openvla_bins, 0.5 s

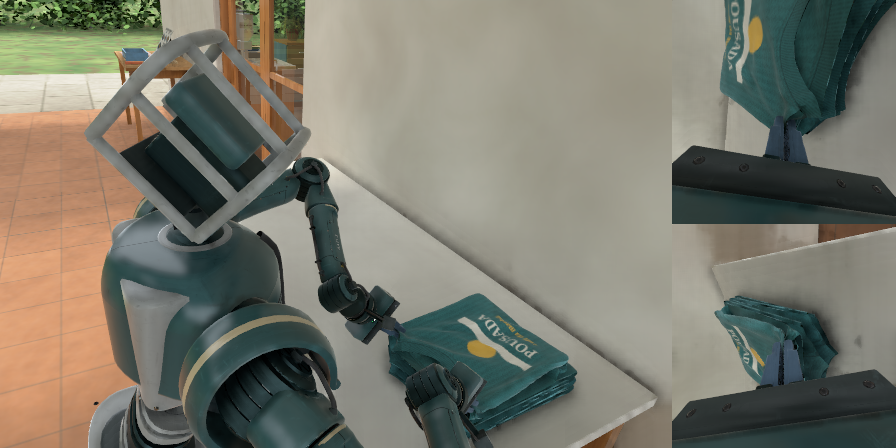R 246 330 851, 50 40 77, -59 80 -3, 3. L 136 235 1023, 64 48 60, -62 79 3, 4. Base. Camera 757, 6 -89 -45

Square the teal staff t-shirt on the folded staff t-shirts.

119 131 124 124 125 133 8 119 131 124 126 126 132 0 128 128 128
